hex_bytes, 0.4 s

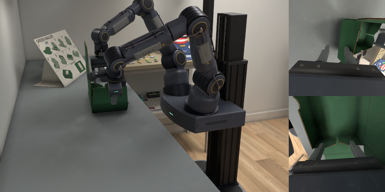R -211 448 1545, 1 100 0, -98 1 -22, 76. L -135 429 1238, -13 83 55, -18 -56 81, 43. Base. Camera 530, 0 33 95, 100 2 0

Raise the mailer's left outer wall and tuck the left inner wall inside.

7FC7FE8008008008004D2817AC09678528048079B0800800800
